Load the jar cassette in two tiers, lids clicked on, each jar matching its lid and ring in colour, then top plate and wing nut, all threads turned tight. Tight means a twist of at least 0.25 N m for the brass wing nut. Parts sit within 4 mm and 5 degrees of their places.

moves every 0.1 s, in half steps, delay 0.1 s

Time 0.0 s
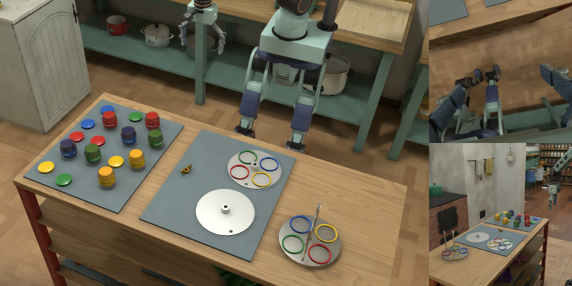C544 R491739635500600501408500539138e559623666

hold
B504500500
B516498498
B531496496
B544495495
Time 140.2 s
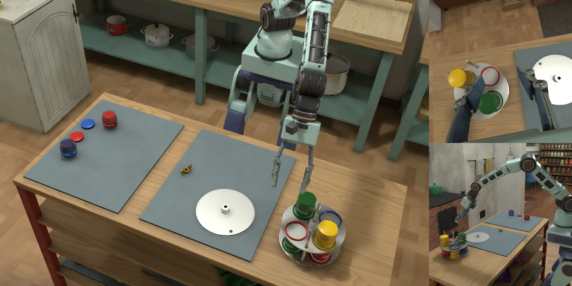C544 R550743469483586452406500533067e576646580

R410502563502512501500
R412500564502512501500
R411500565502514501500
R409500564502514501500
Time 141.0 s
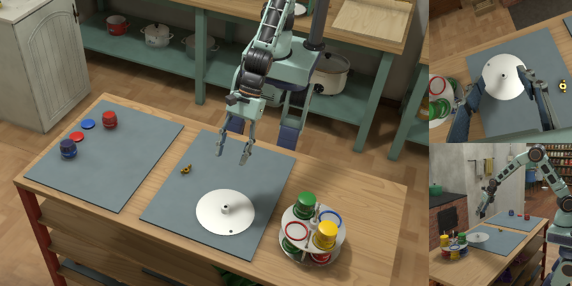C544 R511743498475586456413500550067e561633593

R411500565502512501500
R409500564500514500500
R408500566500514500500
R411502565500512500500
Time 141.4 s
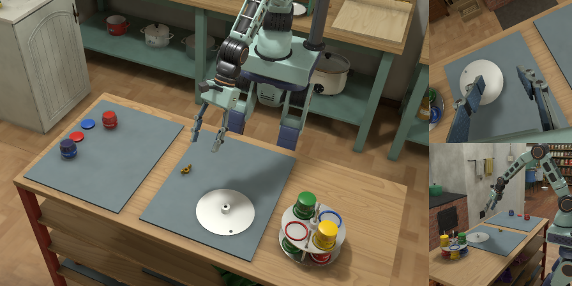C544 R492743512471586459418500558067e552630599

R412500564500512500500
R409500564502512501500e468498514
R409500564502512501500
R411500565500514500500
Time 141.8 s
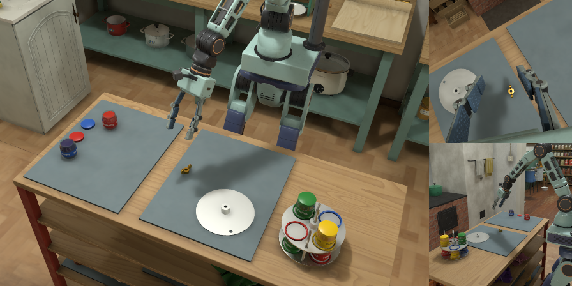C544 R472743526467587462424500564067e544629603

R408500566500514500500
R412500564500512500500
R411500565500512500500
R411500565500512500500
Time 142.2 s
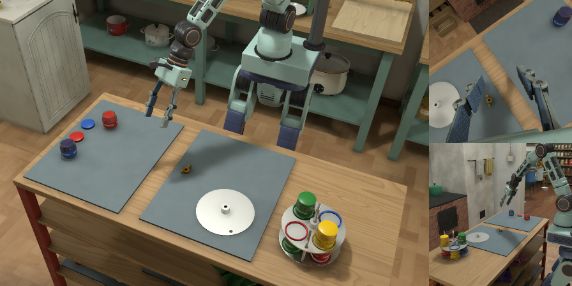C544 R453743540464587465430500572067e535630607

R408500566502512501500
R409500564502512501500
R411502565500512500500
R410500567500514500500
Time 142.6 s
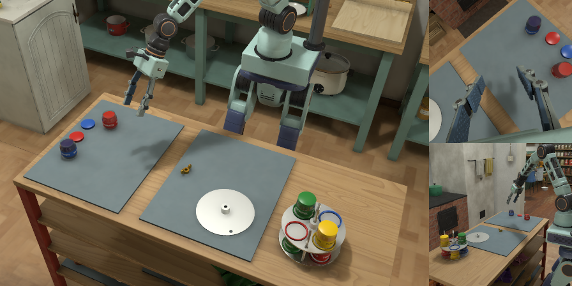C544 R433743555462587469437500578067e525632610

R411500565500514500500
R412500564499512502500
R411502565499512502500
R411506565500512500500
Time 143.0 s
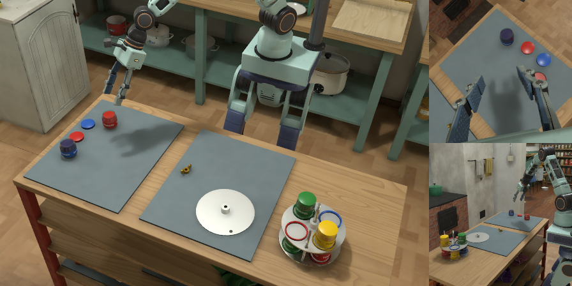C544 R414744569459587472445500583067e515636614

R412514564502512501500
R415530563501514503500
R421546557499514502500
R432564550499512502500
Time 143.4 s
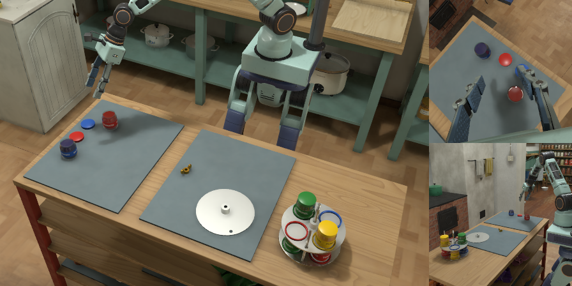C544 R395748583457587477453500588067e503645616

R445580541499512502500
R461594530501512503500
R474598519501512503500
R488584509500510500500e473550483
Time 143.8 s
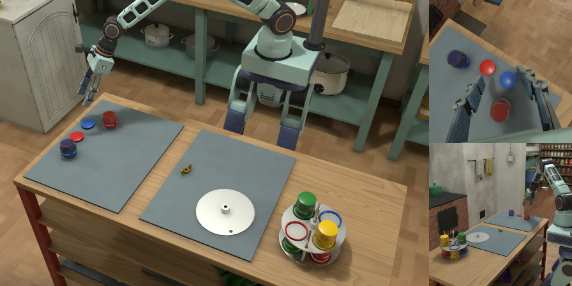C544 R384767592455587481461500592067e491657617

R495560504500508500500
R500530500
hold
hold
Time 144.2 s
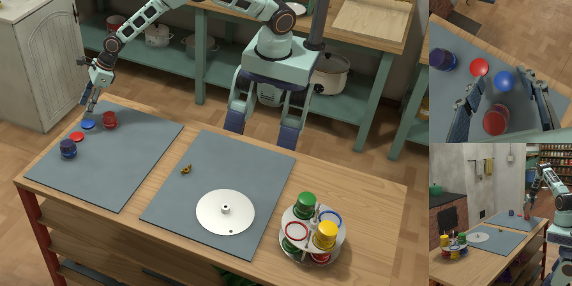C544 R383777592454587483465500594067e486666615

hold
R501518498
R501536498
R500550500
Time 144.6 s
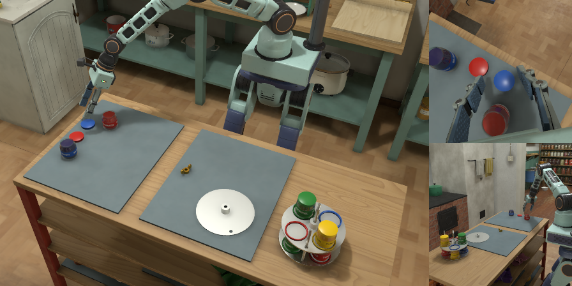C544 R383780592454587483465500594067e486666615

R498552499
R500546500
R500534500
R500522500
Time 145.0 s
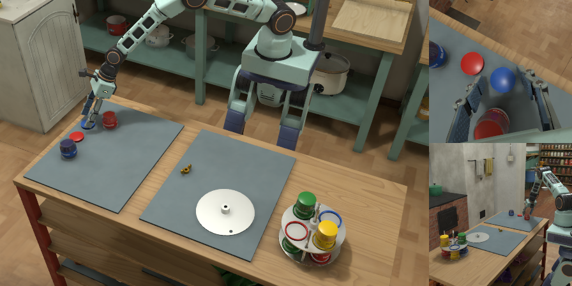C544 R383790592454587483465500594067e483673615

R500516500
R500510500
R500506500
R500504500
